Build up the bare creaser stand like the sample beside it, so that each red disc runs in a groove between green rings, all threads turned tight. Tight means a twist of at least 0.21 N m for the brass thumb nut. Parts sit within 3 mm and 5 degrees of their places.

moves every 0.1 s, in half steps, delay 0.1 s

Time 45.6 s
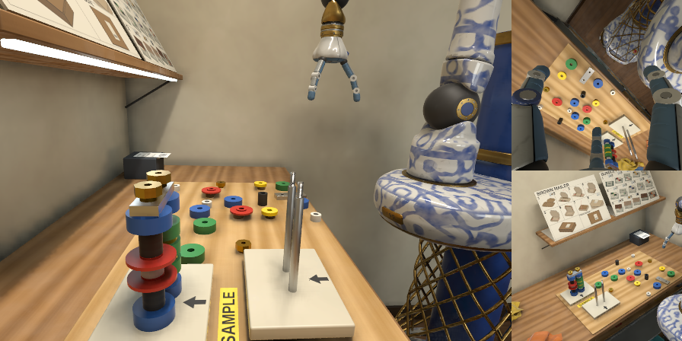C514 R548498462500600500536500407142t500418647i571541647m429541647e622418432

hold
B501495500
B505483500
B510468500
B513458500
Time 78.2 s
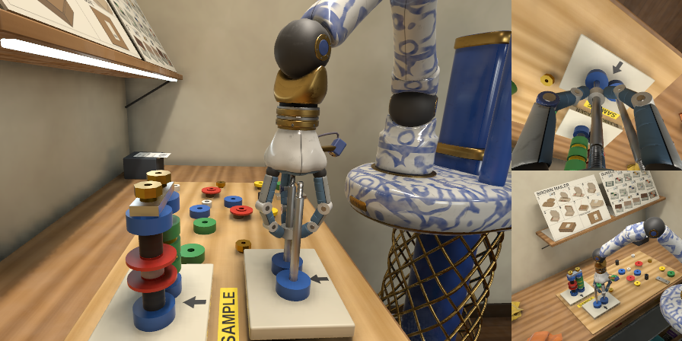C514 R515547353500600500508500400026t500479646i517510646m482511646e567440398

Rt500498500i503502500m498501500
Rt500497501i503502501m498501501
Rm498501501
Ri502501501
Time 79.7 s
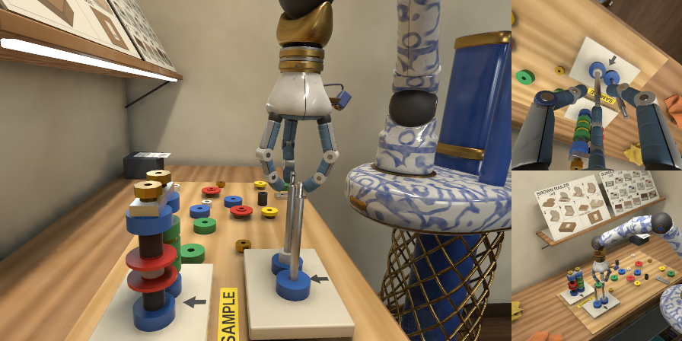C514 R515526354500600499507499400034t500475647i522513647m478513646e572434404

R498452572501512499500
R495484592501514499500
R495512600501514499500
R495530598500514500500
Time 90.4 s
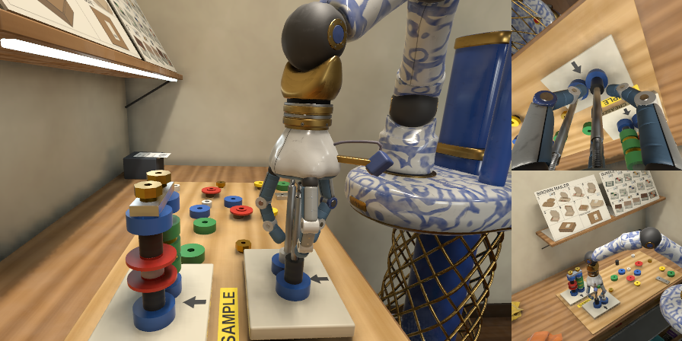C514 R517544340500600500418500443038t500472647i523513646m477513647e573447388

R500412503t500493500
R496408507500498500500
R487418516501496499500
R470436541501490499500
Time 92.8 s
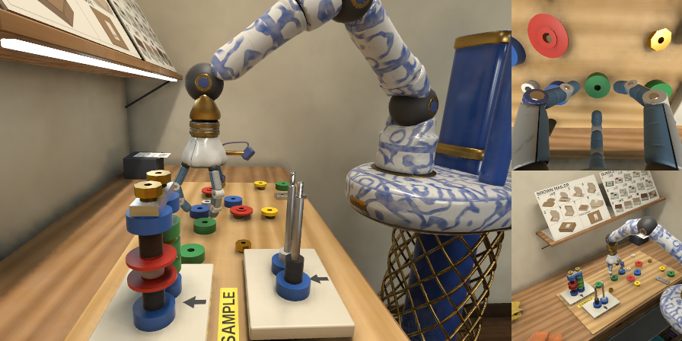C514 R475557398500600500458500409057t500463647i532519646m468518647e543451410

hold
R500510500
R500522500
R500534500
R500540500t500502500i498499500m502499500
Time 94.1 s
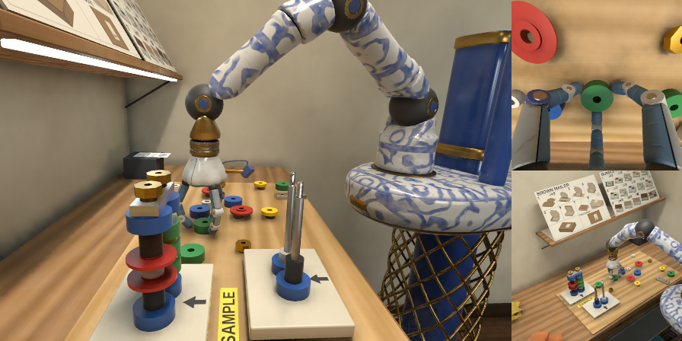C514 R475567398500600500458500409050t500467647i529516646m471517646e540456409

Rt500503500i495498500
Rt500505498i492496497m508496498
Rt500511496i485492494m516491495
Rt500516493i480488490m522488490
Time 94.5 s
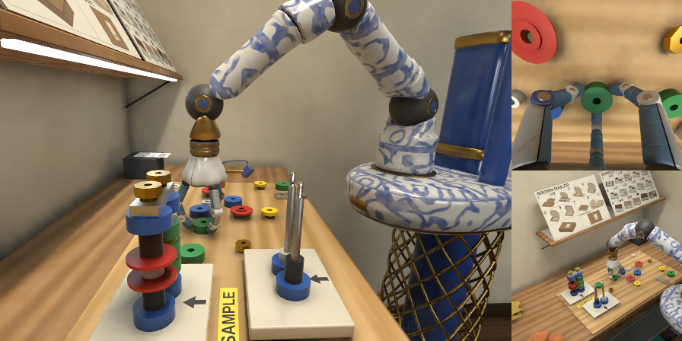C514 R475567398500600500458500409044t500471646i525515647m472516647e540456409

Rt500515494i481489491m521488491
Rm519488491
hold
hold
R500480500
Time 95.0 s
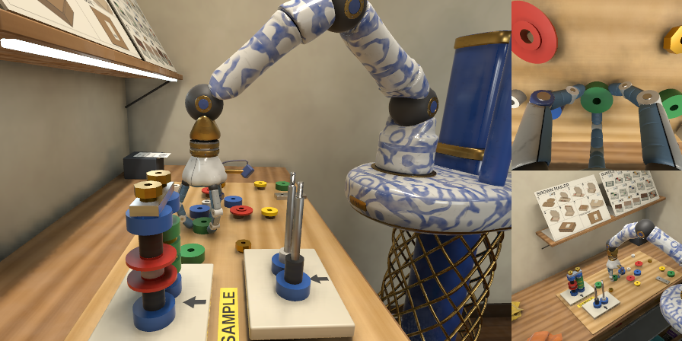C514 R475567398500600500458500409042t500472646i525514646m473516646e540456409

R501460499500498500500
R510436490500494500500
R521420479500490500500
R534418463500484500500
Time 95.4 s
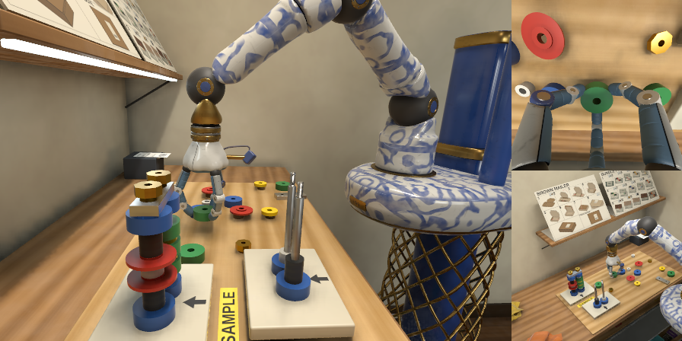C514 R477557396500600500461500408042t500472646i525514646m473516646e543451410

R548422449500480500500
R554428441501480499500
R555430439501480499500
R554430438500480500500
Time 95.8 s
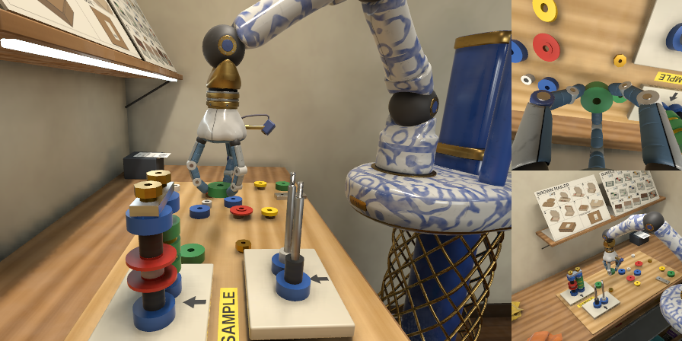C514 R487541386499600500474500403042t500472646i525514646m473516646e553441410

R554432441500480500500
R554430441500480497500e545478495
R554430441500480497500
R555434437500480500500
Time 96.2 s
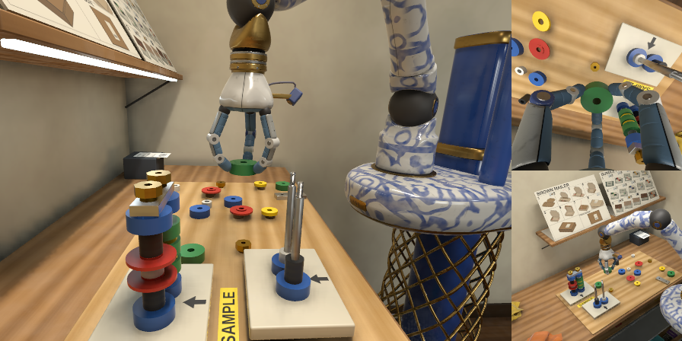C514 R498526373500600500489500401042t500472646i525514646m473516646e564435409

R557440435500480500500
R558460434500480497500
R557482435500482497500
R544502451500488500500
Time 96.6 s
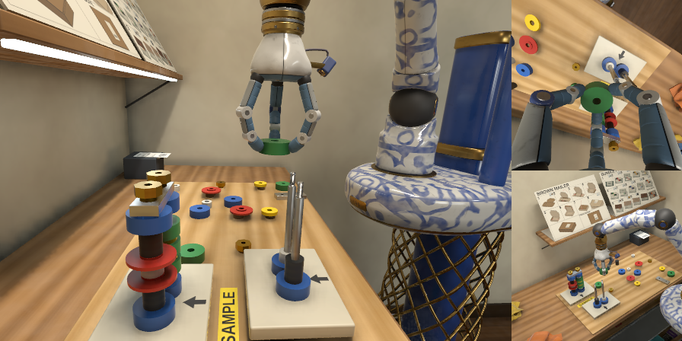C514 R511516359500600500503500400042t500472646i525514646m473516646e571432409

R528516469500494500500
R513518487m518487492
R503512497499498499500
R500504500
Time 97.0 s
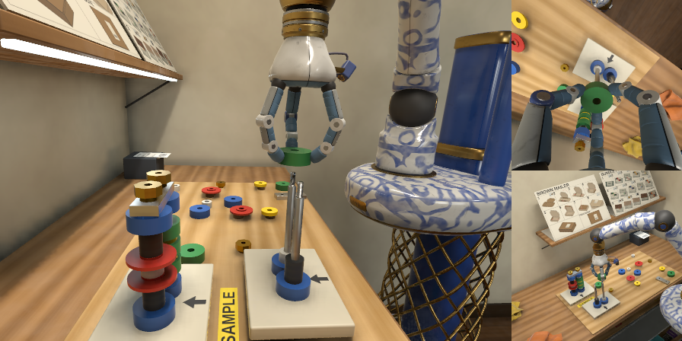C514 R516518353500600500508500400042t500472646i525514646m473516646e573432406

hold
hold
hold
R500514500
R500528500
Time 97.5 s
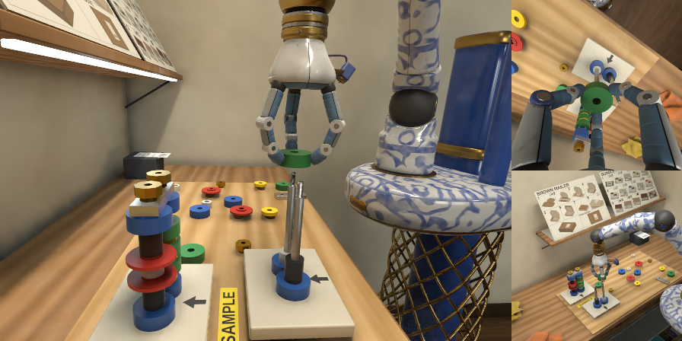C514 R516519353500600500508500400042t500472646i525514646m473515646e573432406

R500538500
R499540501
R500550503
R501562501
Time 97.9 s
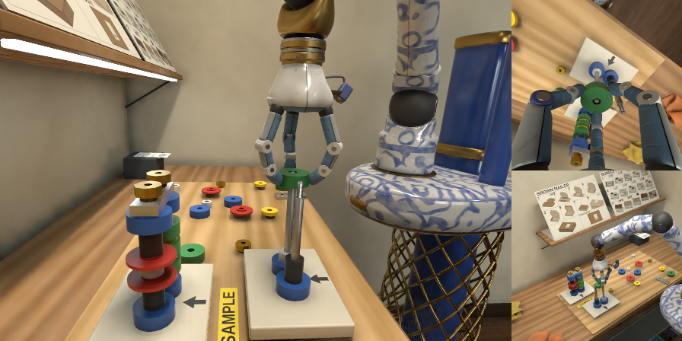C514 R516527353500600500508500400042t500472646i525514646m473515646e572434404

R500574500
R500578500
R500564500
R500544500
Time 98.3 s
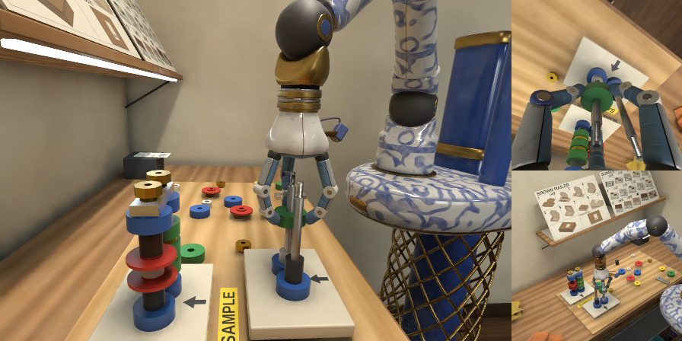C514 R516543353500600500508500400042t500472646i525514646m473515646e568438400

R501520501
hold
hold
Rt500511496i485492494m514490494
Rt500504499i495497499m505497499
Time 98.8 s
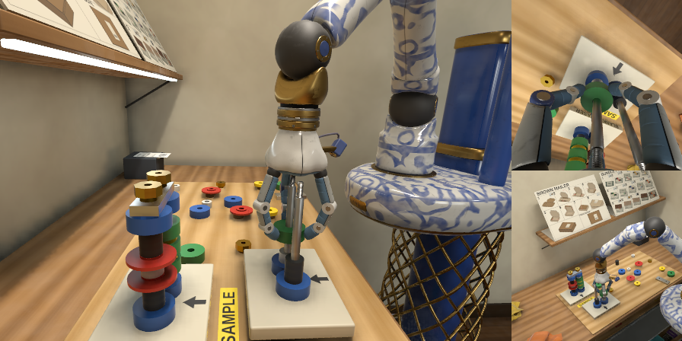C514 R516547353500600500508500400042t500472646i525514646m473515646e567440399

Rt500499500i501500500m499500500
Rt500499500i501501500m499501500
Rt500498500i501501500m499501500
Rt500498500i502501500m499501500
Rt500497500i503502500
Rt500497500
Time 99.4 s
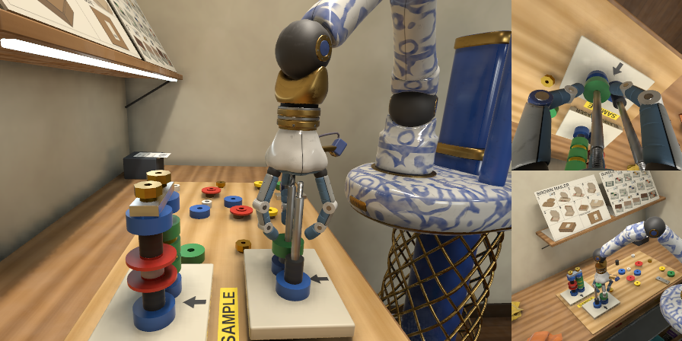C514 R516547353500600500508500400047t500469646i527515646m471517646e567440399

hold
Rt500498500i501501500
hold
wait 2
R500480500t500498500i502501500m498501500
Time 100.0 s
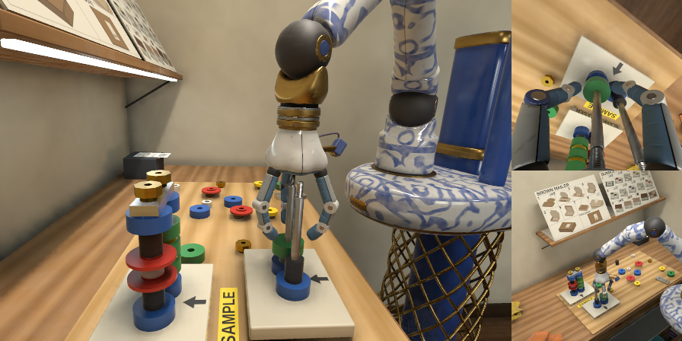C514 R516547353500600500508500400052t500466646i529517647m470517646e567440399

R500456500t500502500i499499500m502499500e517486509
R500428500t500504500i495497499m505497499
R500410500t500501500i498499500m502499500
R499412510t500503499i495497499m505497499
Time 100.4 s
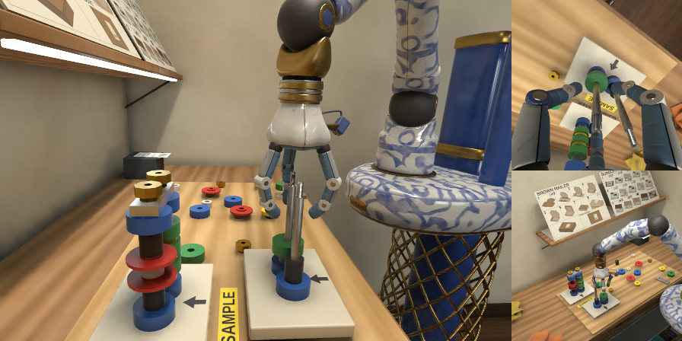C514 R516536353500600500508500400048t500468646i528516646m472516646e570437401

R498428524t500499500i501501500m499500500
R494456554500496500500
R491480585500492500500t500499501m498501501
R493504603501490499500
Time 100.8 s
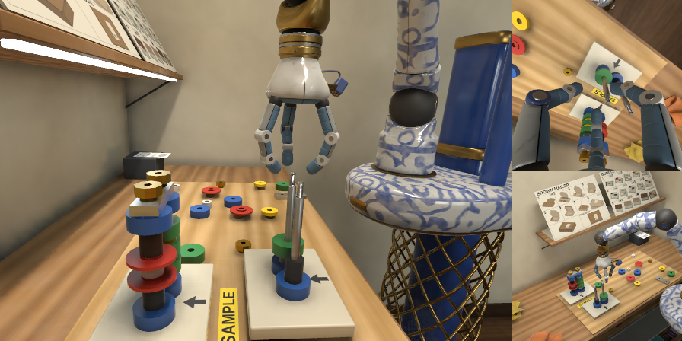C514 R515523361500600499510499401048t500467646i527516646m473515646e573431408

R493524606501492499500
R491542602503492500500
R493552600501490501500
R494556596500490500500
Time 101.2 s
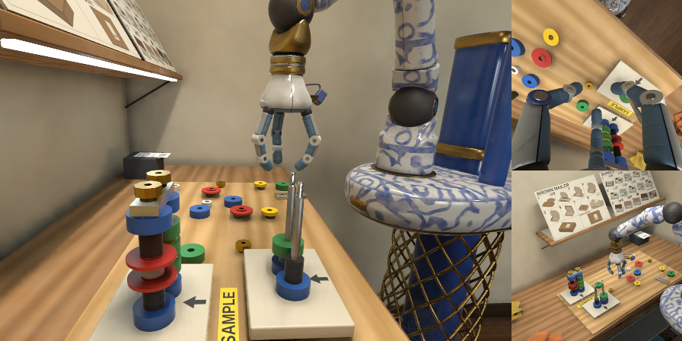C514 R513529384500600500517500401049t500467647i528516646m472516647e574426419

R495556595501492499500
R494556596503492500500
R493556595501492501500e477504511
R495560589500490500500e470510507
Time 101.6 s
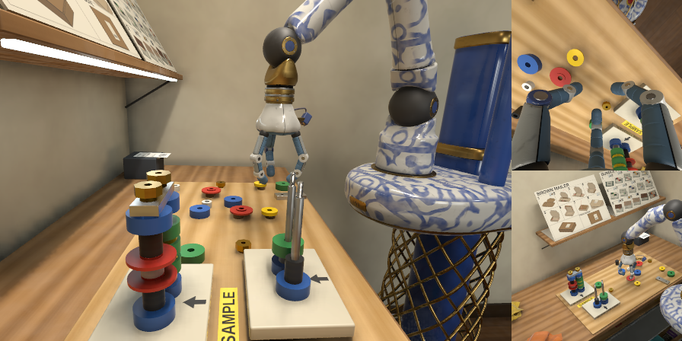C514 R512542404500600500523500403049t500467647i528516646m472516647e571426424

R495562575500492500500
R497558548501494501500
R498546524
R500530506
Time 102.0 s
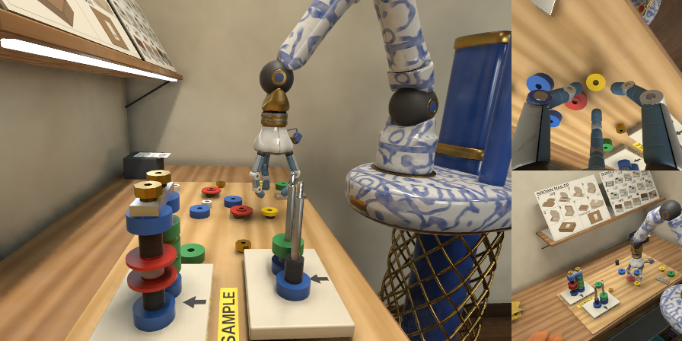C514 R511554418500600500529500404049t500467647i528516646m472516647e564429425

R500514500
R500504500
hold
hold
R500520500
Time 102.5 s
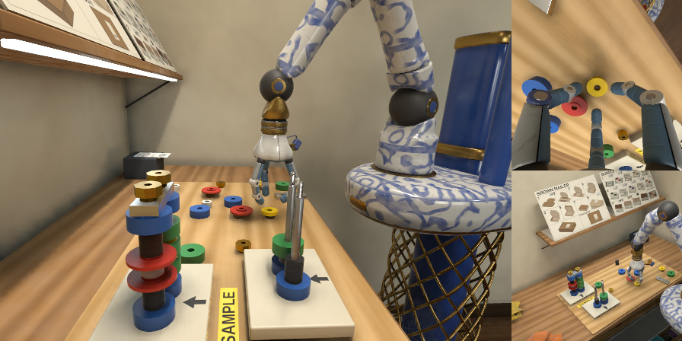C514 R511557418500600500529500404049t500467647i528516646m472516647e561430424

R500540503t500503500i499499501m502499500
R500544503t500503499i497498500m504498499
R500536500t500507498i492496498m509495497
R500520500500500500500t500501500i498499500m502499500
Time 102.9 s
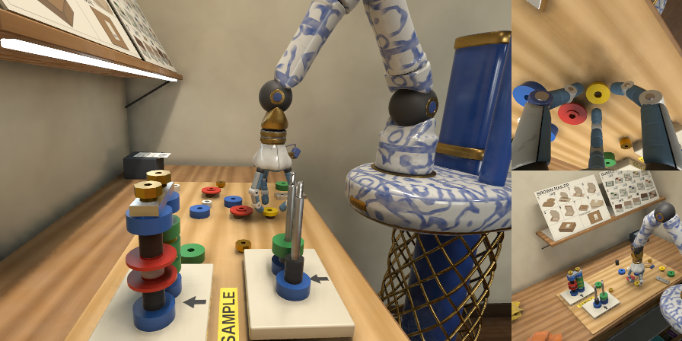C514 R511564418500600500529500404046t500469647i527516647m473515647e556434423

Ri501500501m498501501
Ri503501501
Rt500502500i499499500m501499500
Rt500505500i495498500m504498500
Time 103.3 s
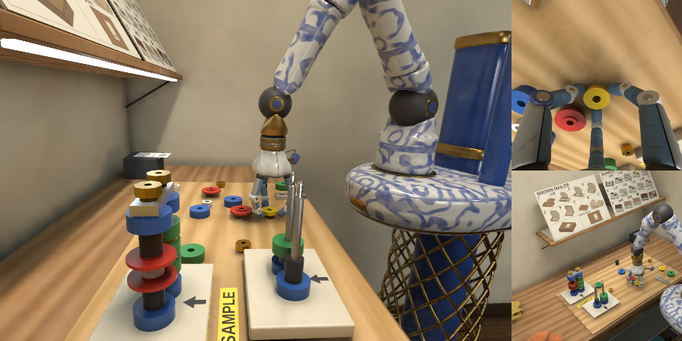C514 R511566418500600500529500404042t500471646i526514647m475515647e554435423

Ri495498500
Rt500504500i496498500m504498500
Rt500502499i497498499m503499499
Rt500506498i492495497m508496497
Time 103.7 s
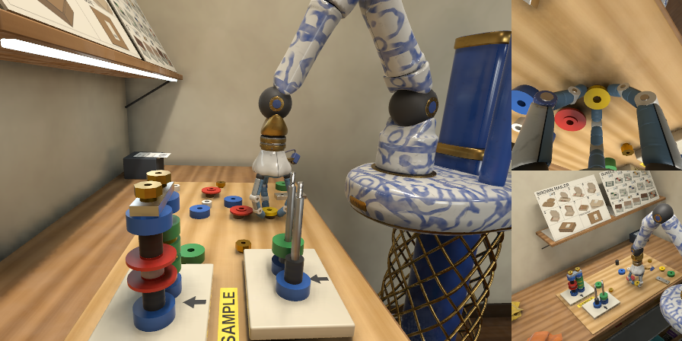C514 R511566418500600500529500404036t500475647i523514647m477513647e554435423

Rt500510496i487492494m513493494
Rt500511496i486491493m514492494
Rm513492494
hold
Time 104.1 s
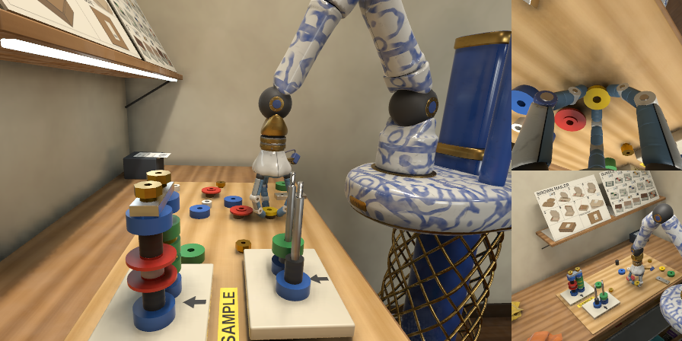C514 R511566418500600500529500404033t500475646i522512646m479512646e554435423

Ri487493494
hold
hold
R500480500
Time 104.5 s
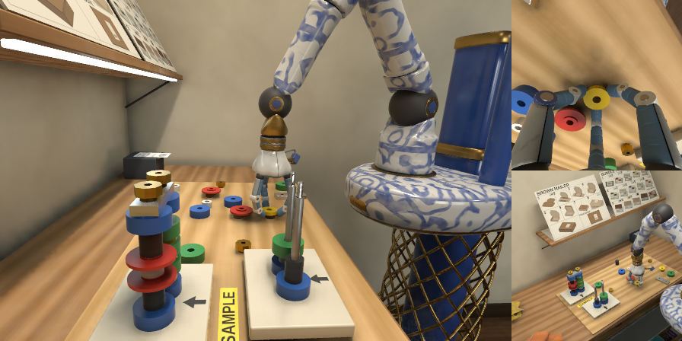C514 R511566418500600500529500404033t500475646i521513646m478512646e554435423

R500458497
R503436483500502500500
R503422466500504500500
R504420442500506500500
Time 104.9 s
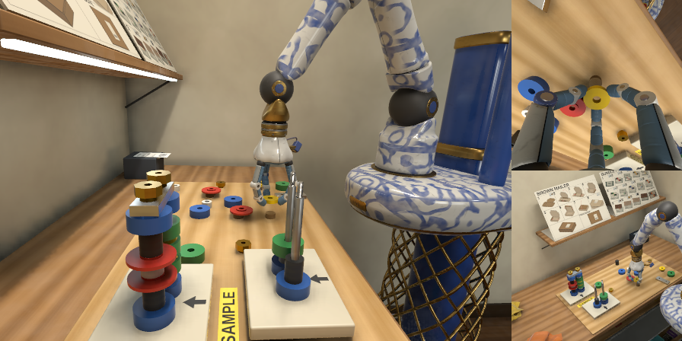C514 R511556416500600500528500404033t500475646i521513646m478512646e560431424

R505428425500508500500
R505434414500508497500
R505436411500508497500
R505436411500508500500
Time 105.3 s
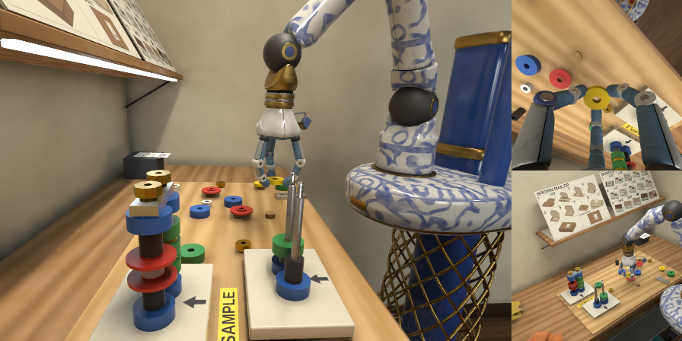C514 R512541400500600500523500403033t500475646i521513646m478512646e570427423

R506434412499508501500
R506434412499508499500
R505434414499508499500e513504473
R505438414500510500500
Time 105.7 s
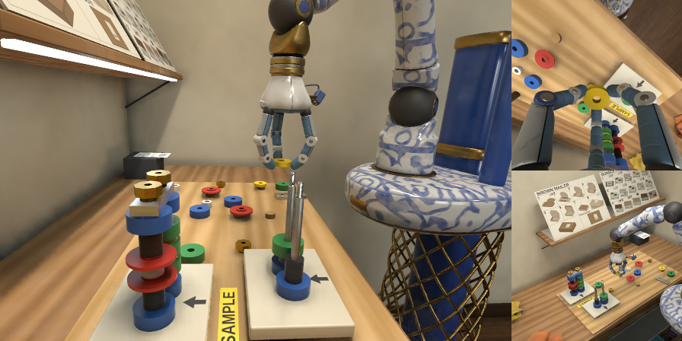C514 R513526381500600500516500401033t500475646i521513646m478512646e575426419

R506444410500508500500i488492494m513493494
R505462408500508500500
R505482408497508500500
R505504428
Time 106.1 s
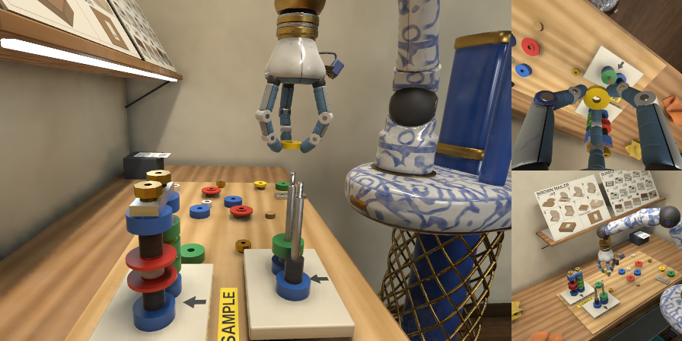C514 R515516362500600501510501401033t500475646i522512646m479512646e575429412

R503516455499502501500
R500518480500502500500
R500512494
hold
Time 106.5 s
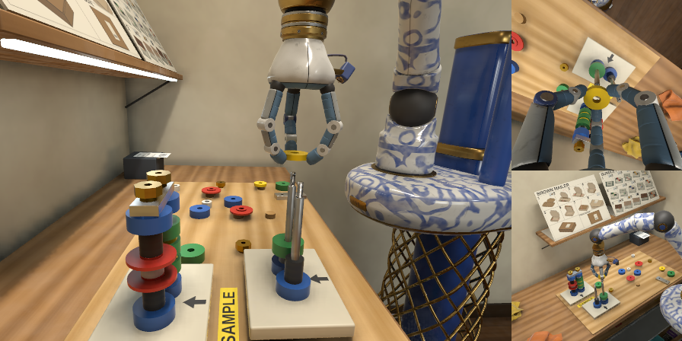C514 R515519353500600501508501400033t500475646i522512646m479512646e573433405

hold
hold
hold
R500512500
R500524500
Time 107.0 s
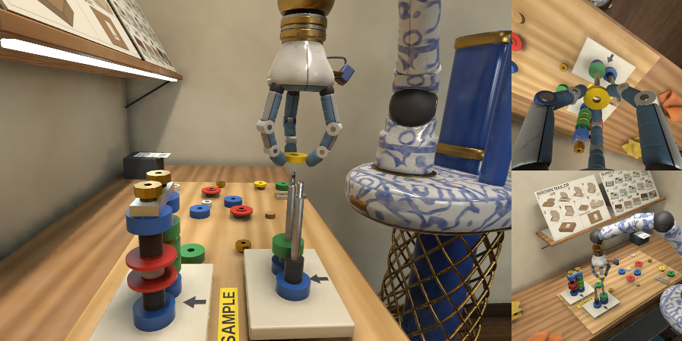C514 R515519353500600500508500400033t500475646i522512646m479512646e573433405

R500532500
R500534500
R501534501
R500536500
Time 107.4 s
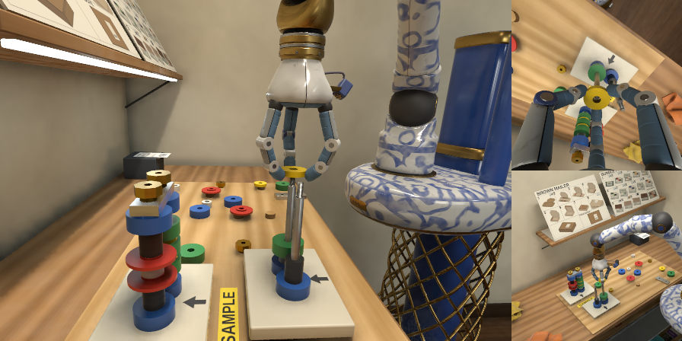C514 R515526353500600500508500400033t500475646i522512646m479512646e572434404

R499544501
R499556501
R500564500
R500566500
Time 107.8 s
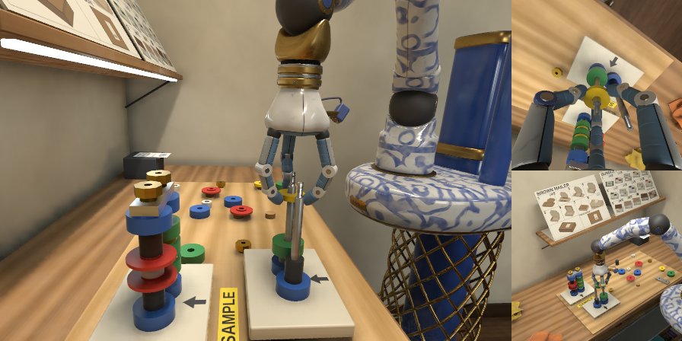C514 R515535353500600500508500400033t500475646i522512646m479512646e570437401

R500552500
R501534501
R501514501
R500504500
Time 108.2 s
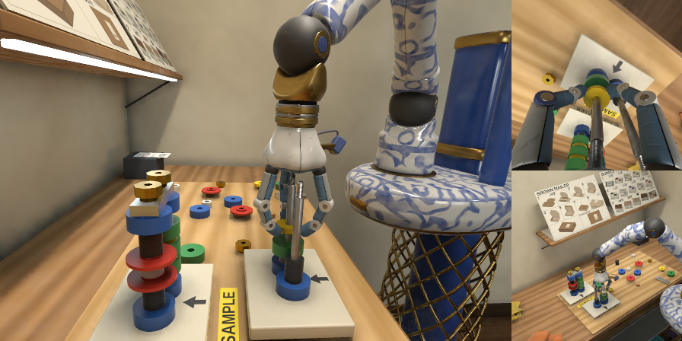C514 R515547353500600500508500400033t500475646i522512646m479512646e567440398

hold
hold
Rt500508496i491494496m509495496
Rt500503499i497498499m503498499
R500498500t500499500i501500500m499500500
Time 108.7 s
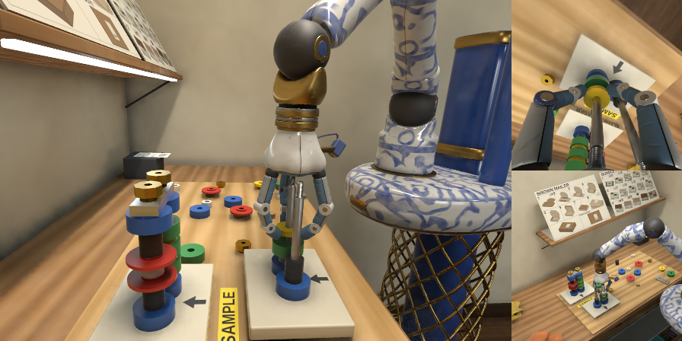C514 R515547353500600500508500400033t500475646i522512646m479512646e567441398

Rt500499500i501501500m499501500
Rt500498500i501501500m499501500
Rt500498500i502501500m498501500
Rt500498500
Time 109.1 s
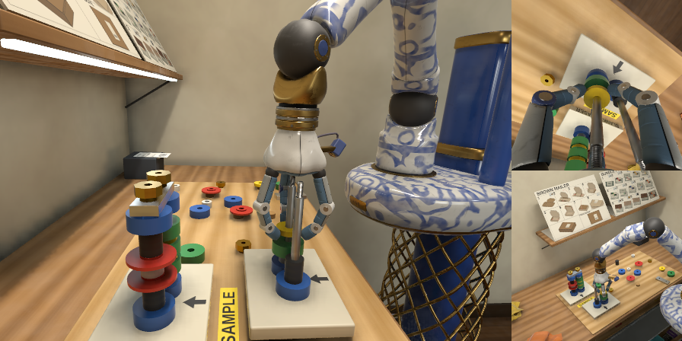C514 R515547353500600500508500400038t500473646i524513647m477513646e567440398

Rt500498500m498501500
Ri501501500
Rm499501500
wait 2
R501482501t500494500i505503500m495503500e510494501
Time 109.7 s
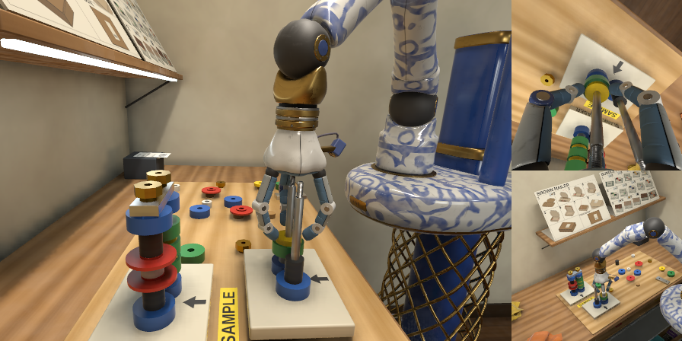C514 R515547353500600500508500400043t500471647i526515647m475515646e567440398

R501462501t500489500i509506500m490506500
R500434500m491505500
R499416501
R499414504
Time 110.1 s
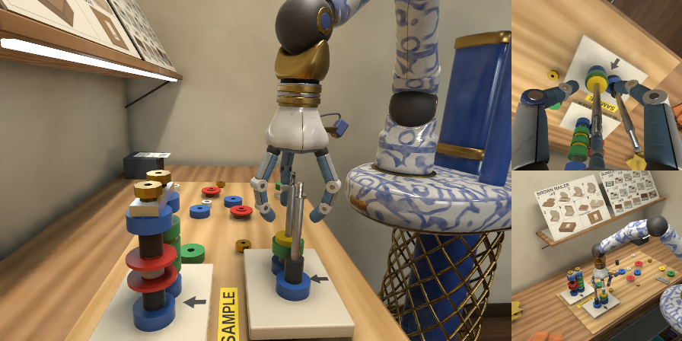C514 R515537353500600500508500400062t500461647i533520647m466520647e569438400

R497424511500502500500i501500500
R487446538500508500500
R477470568500514500500
R473502586501518499500
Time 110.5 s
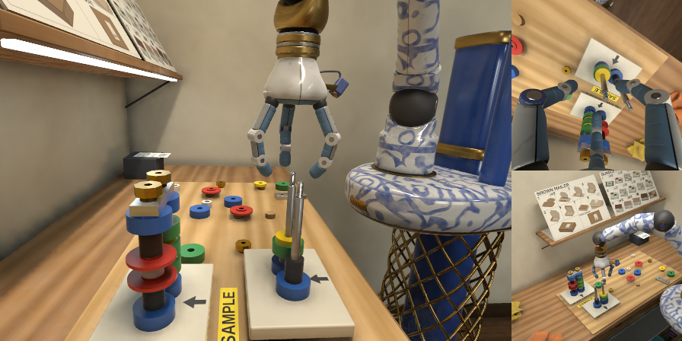C514 R513523359499600500504500400064t500460647i535520647m465520647e572432406

R471526590501518499500
R471544588500520500500
R471550588500520500500e487500513
R473550586500520500500
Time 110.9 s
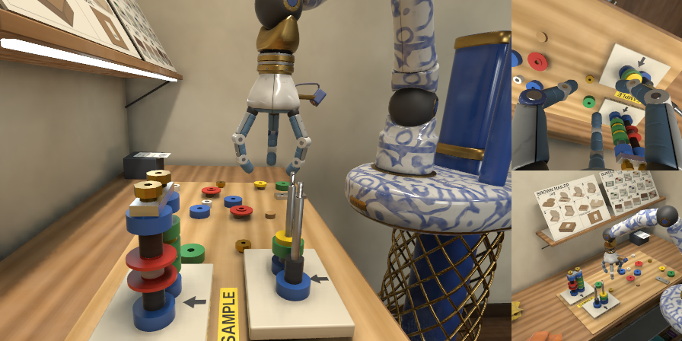C514 R507529377500600500490500401064t500460647i535520647m465520647e571430413

R471548588501520501500
R471546590501520501500
R471542593500520500500
R473540592500520500500
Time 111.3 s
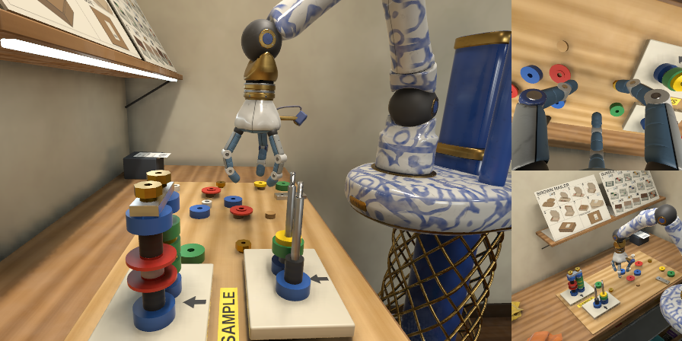C514 R501540396500600500475500403064t500460647i535520647m465520647e566431416

R473544589501520501500
R474550579501518501500
R479552564500516500500
R487548541500512500500
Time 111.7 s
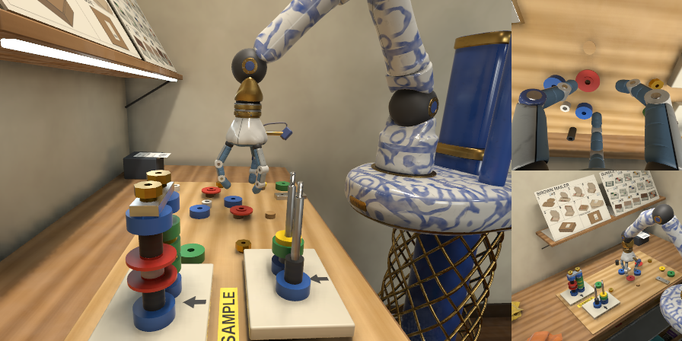C514 R495550414500600500462500407064t500460647i535520647m465520647e558434419

R494540520
R499524504
R500512500
hold
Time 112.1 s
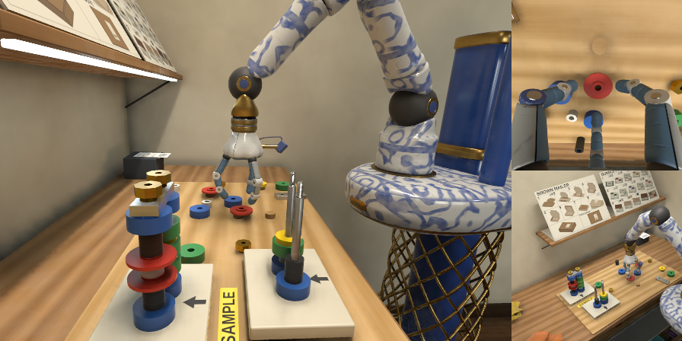C514 R494557418500600500458500409064t500460647i535520647m465520647e552437420

hold
hold
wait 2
R500518500e490512487
R499536499t500502500i498499500m502499500e482520484
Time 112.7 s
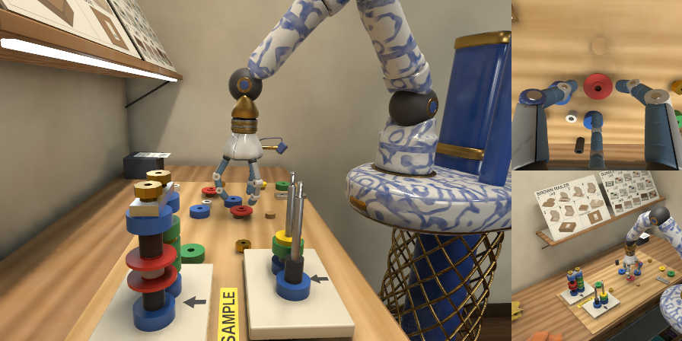C514 R494558418500600500458500409064t500460647i535520647m465520647e552438420

R497542497t500503499i496498499m504498499e479522490
R499536499t500502500i498499500m502499500e482518496
R500520500t500503500i497498500m503498500e489510497
Rt500500501i501500501m500500501e497502500
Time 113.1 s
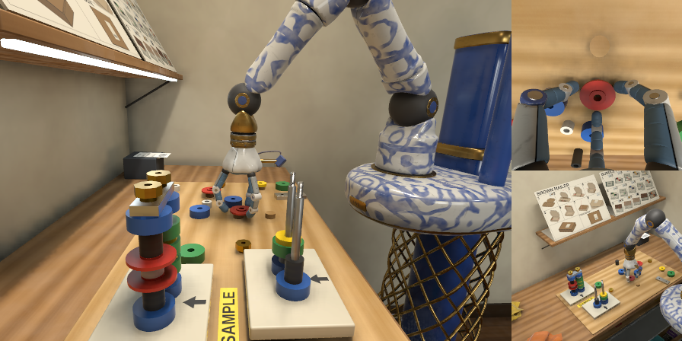C514 R494566418500600500458500409059t500462646i532519646m467519646e548442417

Ri501500500
Rt500502500i498499500m502499500
Rt500506500i495497500m505497500
hold
Rt500502500i499499500m505497500
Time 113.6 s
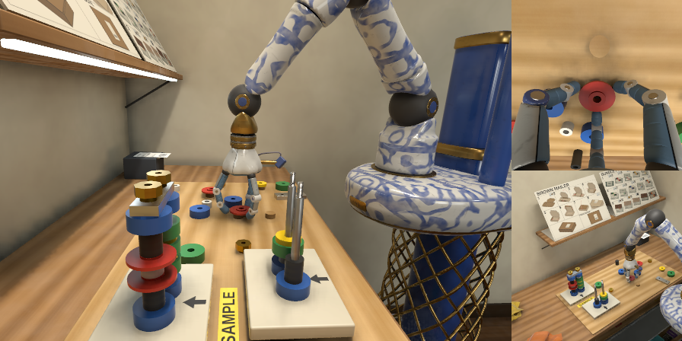C514 R494566418500600500458500409055t500465647i531518647m469518647e548442417

Rt500503499i496498499m504498499
Rt500507498i491495497m508495497
Rt500510497i487493496m511493496
hold
Rm511494496
